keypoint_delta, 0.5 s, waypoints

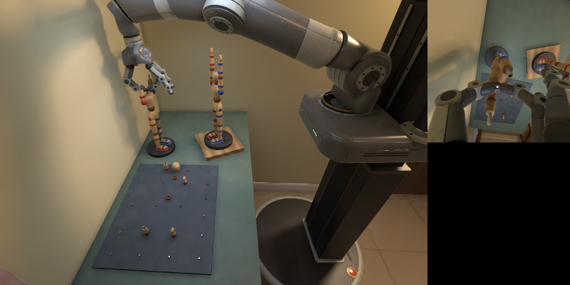R -285 380 819, 4 100 1, 99 -4 12, 7, tips 0 -18 158, 30 96 176, 0 12 160, -30 95 176. Base. Camera 692, -2 63 78, 100 4 0

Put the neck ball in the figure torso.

R500511500507499501493499499t500505498i500500500m500492496r500500500
